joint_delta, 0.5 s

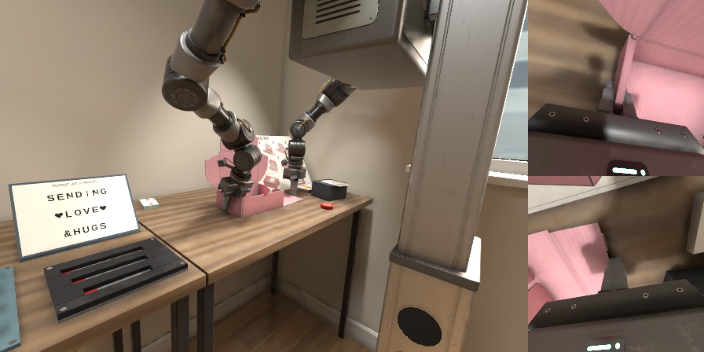R joints 68 39 -122 79 -43 -9 -45, 464 -373 15, -1 -1 -100, -6 -100 1, 0. L joints 59 -2 -113 72 -47 -49 -27, 497 -9 23, 46 -2 -89, -5 -100 -1, 9. Torso joints 916. Base. Camera -147 540 299, 65 -74 -19, -75 -66 5

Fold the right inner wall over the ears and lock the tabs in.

R531517509547469493520500 L494496479493536481493497
